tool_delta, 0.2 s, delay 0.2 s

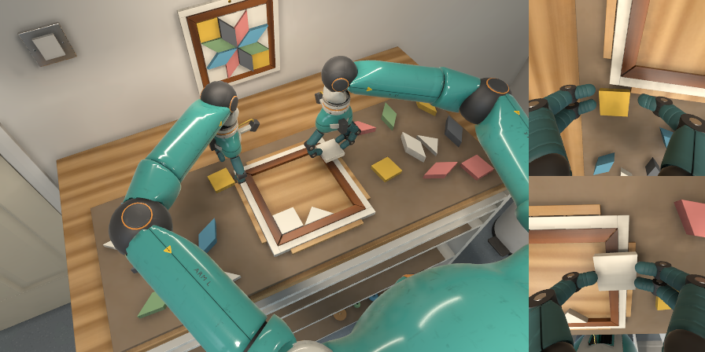R 125 720 601, 1 100 -1, 91 0 42, 46, tips 0 -33 130, 12 30 131, -12 30 131. L -124 723 557, -2 100 3, 46 4 -88, 55, tips 0 37 134, 12 -35 135, -12 -35 135. Base. Camera 778, -5 81 59, 100 6 0

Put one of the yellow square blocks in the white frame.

R509455510500500504485t500506497i500495498m500495498 L467494502495500498501t500500500i500499500m500499500 B500500500
